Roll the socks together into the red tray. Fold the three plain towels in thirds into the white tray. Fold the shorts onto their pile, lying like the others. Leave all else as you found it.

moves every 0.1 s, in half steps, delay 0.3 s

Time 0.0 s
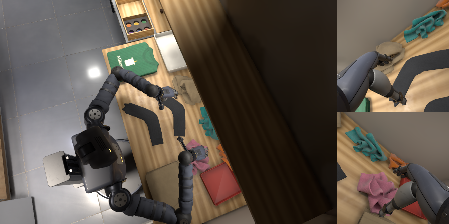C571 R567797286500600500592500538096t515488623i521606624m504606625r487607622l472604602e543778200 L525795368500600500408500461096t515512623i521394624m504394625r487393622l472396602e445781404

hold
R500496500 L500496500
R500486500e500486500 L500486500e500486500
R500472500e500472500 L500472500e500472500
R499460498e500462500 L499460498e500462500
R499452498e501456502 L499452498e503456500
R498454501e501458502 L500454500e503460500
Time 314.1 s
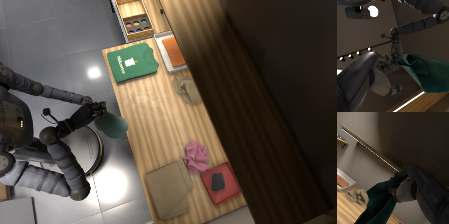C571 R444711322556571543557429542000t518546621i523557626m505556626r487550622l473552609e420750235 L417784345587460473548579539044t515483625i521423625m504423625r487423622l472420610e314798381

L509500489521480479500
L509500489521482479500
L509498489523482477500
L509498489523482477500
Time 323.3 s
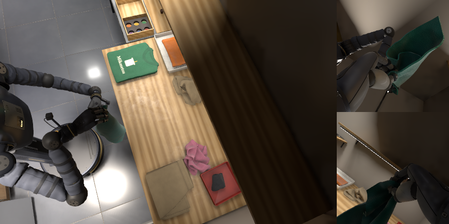C571 R447712317556571543557429542000t518546621i523557626m505556626r487550622l473552609e417752229 L434767337570437466542497591000t517453621i522442626m504444624r488449622l472447609e333791394

R505506493 L493480519488518529500
R503506495 L493480519488518529500
R503508495 L496480520487518527500
R503508495 L496480520487518527500
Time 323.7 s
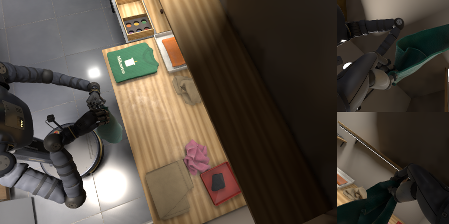C571 R448713315556571543557429543000t518546621i523557626m505556626r487550622l473552609e415752226 L433763341577449462552516584000t517453621i522442626m504444624r488449622l472447609e332789400

R503508495 L495480518487518527500
R503506497 L495480518488518526500
R502506499 L496478520490518528500
R502508499 L497478518488518529500
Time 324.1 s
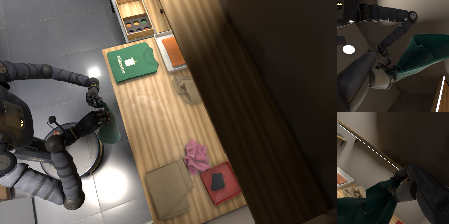C571 R449715314556571543557429543000t518546621i523557626m505556626r487550622l473552609e414754224 L432759345581462455558535574000t517453621i522442626m504444624r488449622l472447609e332786407

R502510499 L497478518487516527500
R502510499 L496478517487516527500
R502508499499498498500 L498478515487512527500
R502508499 L498478515485504526500
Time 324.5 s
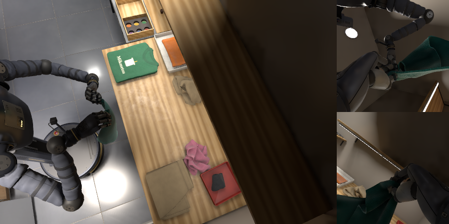C571 R449716314556571543557429542000t518546621i523557626m505556626r487550622l473552609e413755223 L431755349581474447557554562000t517453621i522442626m504444624r488449622l472447609e332782412

R503510500500498500500 L496478514485492526500
R501510502 L495476512484484524500
R500510500500498500500 L496476511484480524500
R498512501500496500500 L496476511484478524500
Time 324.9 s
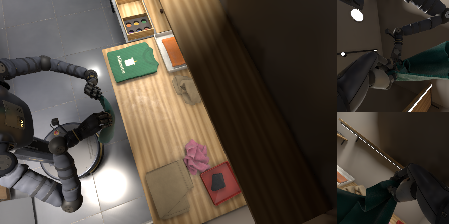C571 R450719313556571543556429543000t518546621i523557626m505556626r487550622l473552609e411756222 L430751352581485443549571551000t516453621i522442626m504444624r488449622l472447609e330779417

R501516502 L496476511484478524500
R501516502500498500500 L499474511483478523500
R500516503500498500500 L499472511484478522500
R500516503500498500500 L499472511486478523500
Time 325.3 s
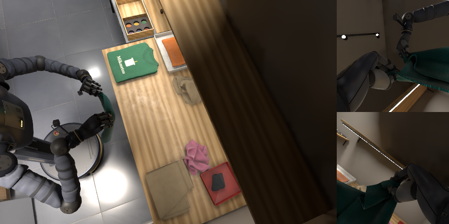C571 R450721314555571544555429544000t518546621i523557626m505556626r487550622l473552609e409757220 L430746355589495456528584547000t516453621i522442626m504444624r488449622l472447609e322780417

R500520506500496500500 L501470510484478524500
R500520506 L501470510484478524500
R500522506500498500500 L501468510484478524500
R498522504500496500500 L502468509484478524500
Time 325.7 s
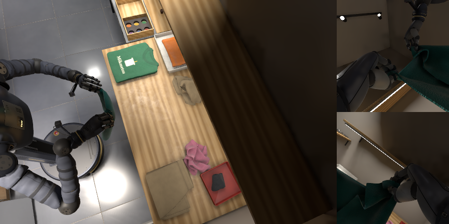C571 R450724314554571545555429545000t518546621i523557626m505556625r487550622l473552609e407759219 L430742358595505469508591540000t516453621i522442626m504444624r488449622l472447609e317784413

R497524505 L502468509484478524500
R500524506500498500500 L502466509484478524500
R498526507500498500500 L502464509487478525500
R497528508500496500500 L504462510487478525500
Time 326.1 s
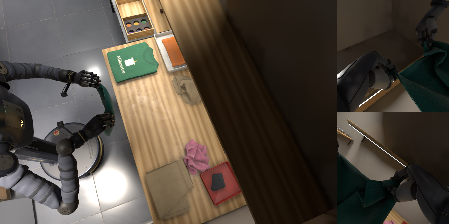C571 R450729316553571546553430547000t518546621i523557626m505556625r487550622l473552609e404762218 L430735361596522484483595526000t516453621i522442626m504444624r488449622l472447609e319788406

R495532512500494500500 L502462509488478526500e584488472
R495534518498494501500 L502460509491480529500e600472481
R490540528497494503500 L502456509492480531500e614450496
R488546537495492504500 L504454507494482532500m500510496e619430508
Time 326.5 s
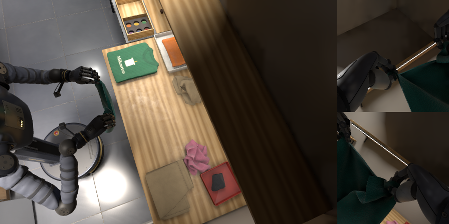C571 R449735317552571547553430548000t518546621i523557626m505556625r487550622l473552609e401765217 L431728364592538496463592511000t516453621i522442626m504444624r488449622l472447609e331791397

R486548542497492503500 L504454507495482528500i497525489e609416516
R483544539497494503500 L502458506495484525500e592414518
R485534529498496501500 L500468506497488521500t505469480i497525488r500501500l500501500e567428513
R490524519498498501500 L498476504498492515500i498525488e543446510
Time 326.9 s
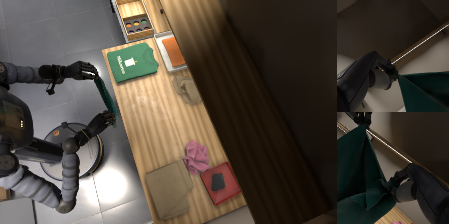C571 R447744323548573549551431552000t518546621i523557626m505556625r487550622l473552609e399769220 L431719365582557505443582499000t516453621i522442626m504444624r488449622l472447609e354781396

R497514508498498501500m499488494 L498488501498494507500t505468480m502510495
hold
R502502499 L500498503
hold
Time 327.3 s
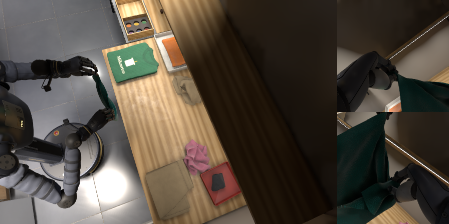C571 R444751330546574549550433554000t518546621i523557626m505556625r487550622l473552609e398774224 L431713366572569510432573491000t516453621i522443626m503445625r488449622l472448609e368766399

Rm502488494
R500500500500500500500
hold
hold
